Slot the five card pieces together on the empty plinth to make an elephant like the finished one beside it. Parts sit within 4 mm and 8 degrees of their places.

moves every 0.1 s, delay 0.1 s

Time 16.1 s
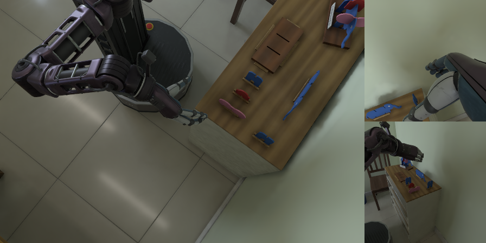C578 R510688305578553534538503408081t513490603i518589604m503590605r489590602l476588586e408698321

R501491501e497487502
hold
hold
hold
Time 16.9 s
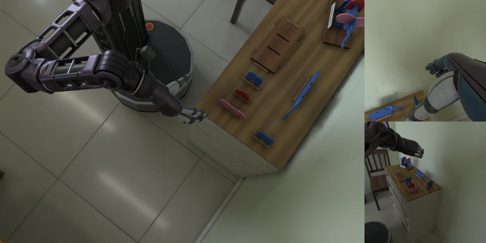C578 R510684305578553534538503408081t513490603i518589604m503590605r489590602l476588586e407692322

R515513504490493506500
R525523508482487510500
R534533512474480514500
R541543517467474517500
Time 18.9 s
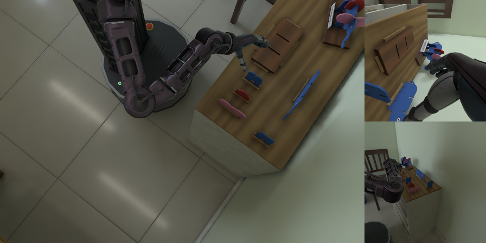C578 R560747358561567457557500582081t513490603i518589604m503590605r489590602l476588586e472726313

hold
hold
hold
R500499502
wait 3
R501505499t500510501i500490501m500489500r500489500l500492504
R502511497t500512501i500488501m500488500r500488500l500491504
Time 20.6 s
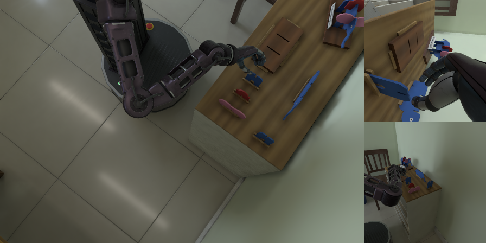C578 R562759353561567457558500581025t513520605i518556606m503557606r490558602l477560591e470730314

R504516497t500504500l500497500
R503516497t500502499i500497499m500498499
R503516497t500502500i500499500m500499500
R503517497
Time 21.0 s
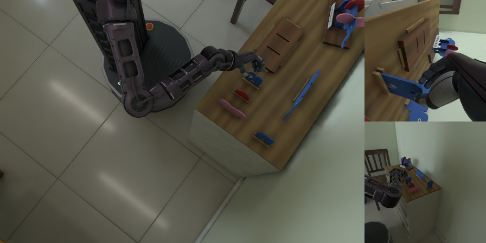C578 R564766351561567456558500581016t513525604i518552605m503553605r490554602l477556592e469733315

R503517498t500501500i500501500
R502515499
R502512499
R501509500
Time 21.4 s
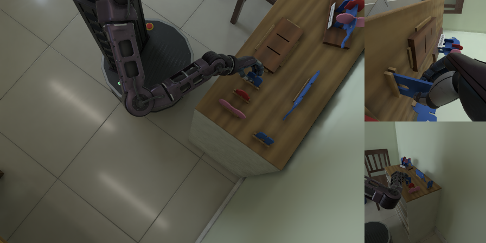C578 R565773350560567457558500581015t513526604i518553605m503553606r490553602l477555592e469735316

hold
R500501501
hold
Rt500503499i500499500m500498499r500499500l500499500
R500500501
Rt500504500i500496500m500495500r500494500l500495500
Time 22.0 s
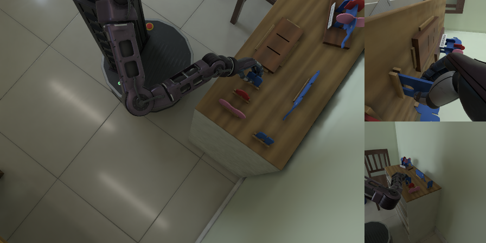C578 R565775350561567456558500581013t513527604i518553605m503552605r490553602l477555592e469736317

Ri500496500
Ri500496500m500496500r500494500l500495500
Rt500503500i500495500m500495500r500494500l500495500
Rt500504500m500495500r500495500l500495500
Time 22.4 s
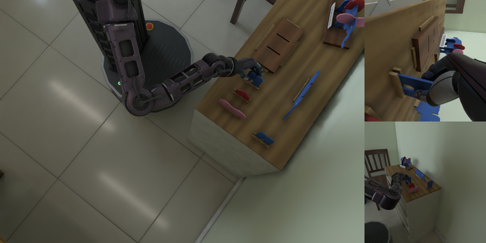C578 R565775350561567456558500581005t513530604i518548605m503547605r489547603l477549592e469737317

Rt500502500i500495500m500495500l500495500
Ri500498500m500499500r500498499l500495500
Rt500503499i500500499m500500499r500498499
R500498501
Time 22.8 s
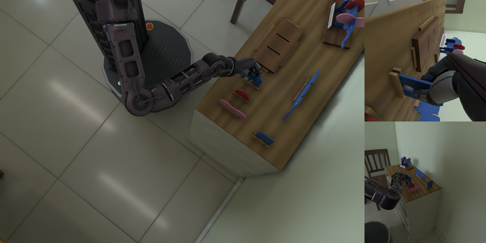C578 R565775350561567456558500581002t513530605i518544606m503544606r489543603l477543592e469737317

R500496501r500499500
R500493501
R500490501r501498499
R500488501
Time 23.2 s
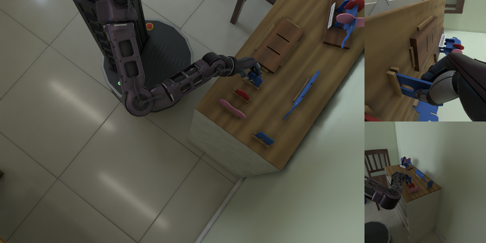C578 R565773350560567456558500581002t513530605i518545605m503544605r489543603l477542592e469736317

R500486501
R500487501
R500489501i500498500
R500493501
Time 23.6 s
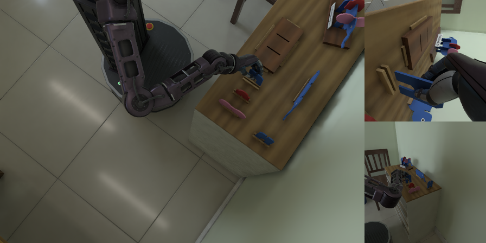C578 R565768350561567457558500581002t513531605i518546605m503544605r490542602l477542592e470734315

Rm500499500
hold
hold
R503497506502499499500
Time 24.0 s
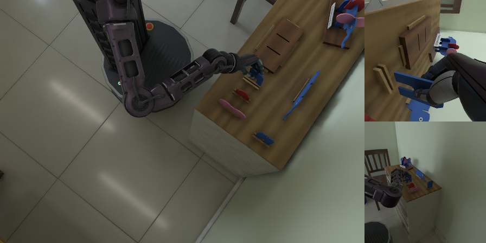C578 R565767350561567456558500581002t513531605i518546605m503544605r490542602l477542592e470733315

R508495512505498497500
R516494523507497496500
R522495532509497495500
R528496541510496494500
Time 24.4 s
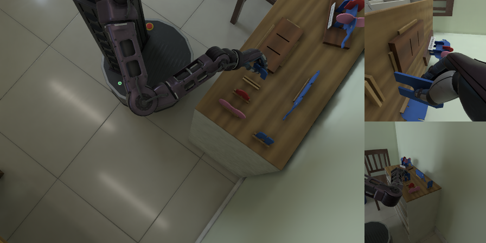C578 R570765356564567463556492583002t513531605i518545605m503544605r490542602l477542592e472734317

R531498545510496494500
R532500547509496494500
R532502546510496494500
R528503542510496494500
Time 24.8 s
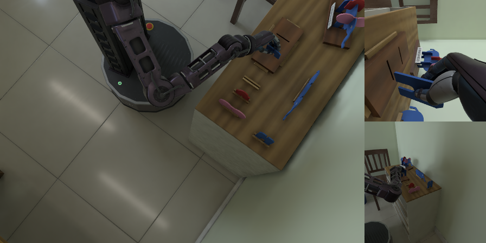C578 R582764375571566476550476583002t513531605i518545605m503544605r490542602l477542592e484742326

R524504536509497494500
R518506527506498496500
R513509519503498498500
R506509510501499499500
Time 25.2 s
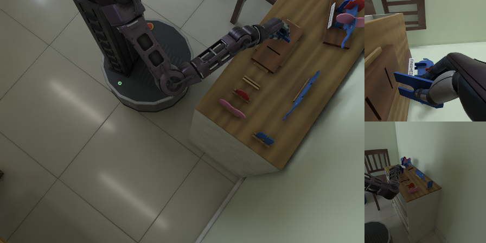C578 R591767388575564487545464582002t513531605i518545605m503544605r490542602l477542592e492748337

R502508504
hold
R499502501
hold
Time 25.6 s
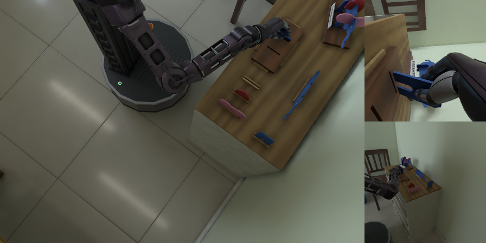C578 R592769390576564487544463582002t513531605i518546605m503544605r490542602l477542592e493750340

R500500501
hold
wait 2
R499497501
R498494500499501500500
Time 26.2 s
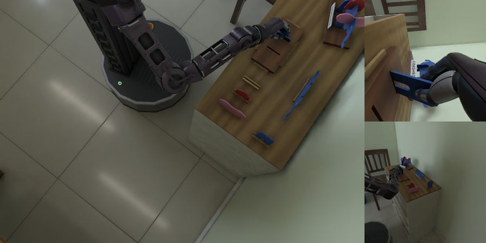C578 R592770390576564487544463582002t513531605i518546605m503544605r490542602l477542592e493750340

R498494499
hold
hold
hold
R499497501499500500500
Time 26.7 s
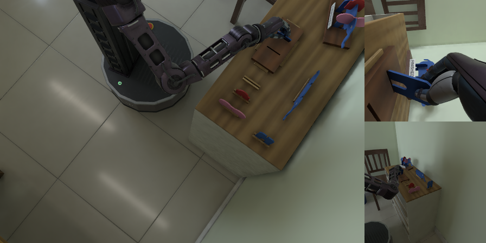C578 R592768389576564486545464582002t513531605i518546605m503544605r490542602l477542592e493750339

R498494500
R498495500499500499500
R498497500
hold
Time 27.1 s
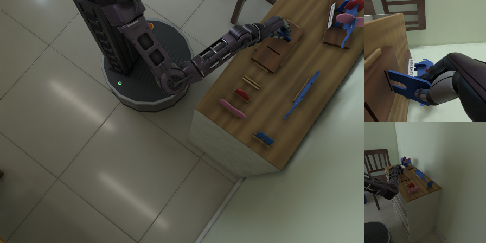C578 R591766389576563486545464582002t513531605i518546605m503544605r490542602l477542592e493749339

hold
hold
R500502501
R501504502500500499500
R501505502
